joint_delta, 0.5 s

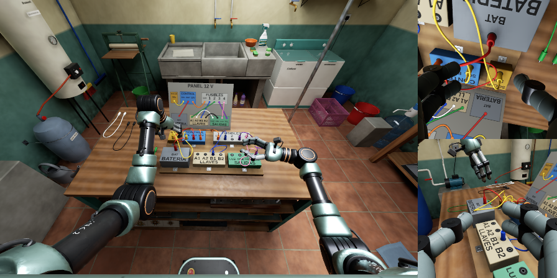R joints 12 21 82 106 -75 6, 554 -158 227, 31 95 -7, 95 -32 -2, 32, tips 0 -25 146, 12 24 146, -12 24 146. L joints 37 -5 82 0 -103 -82, 647 186 204, 28 -8 -96, -8 99 -11, 59, tips 0 39 146, 12 -38 147, -12 -38 146. Torso joints 837. Base. Head 0 48. Camera 133 -1 747, 67 0 -74, 0 -100 0

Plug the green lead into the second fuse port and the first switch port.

R505494488512496480499t500500500i500500500m500500500 L508494499449489424501t500500500m500499500 B500500500
